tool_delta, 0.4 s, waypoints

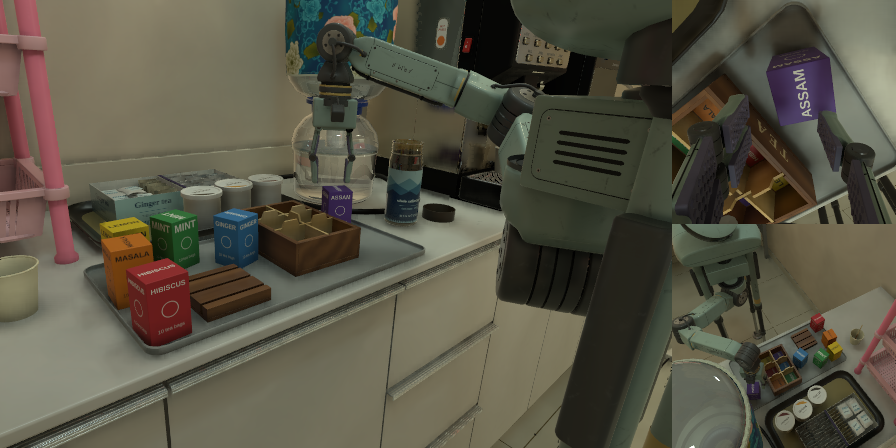R 0 195 885, 0 100 -1, 100 0 8, 53. Base. Camera 320, 2 33 95, 100 -5 0

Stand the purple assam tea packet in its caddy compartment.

R516515499499501474510 B500500500
